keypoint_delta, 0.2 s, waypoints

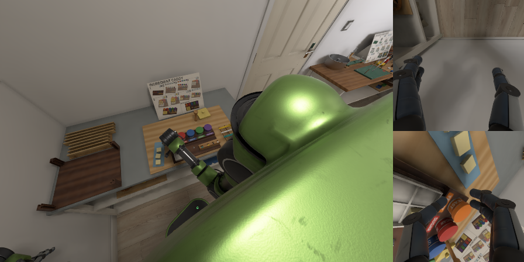R -181 786 424, -43 80 42, -77 -57 30, 42, tips 0 -30 145, 12 29 147, -12 29 146. L -639 787 -178, -14 99 2, 25 6 -97, 126, tips 0 75 145, 12 -74 147, -12 -74 147. Base. Head -45 55. Camera 871, 0 82 57, 100 0 0

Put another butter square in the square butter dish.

R485500499483501481515497521t500500500i500500500m500500500 L500500500
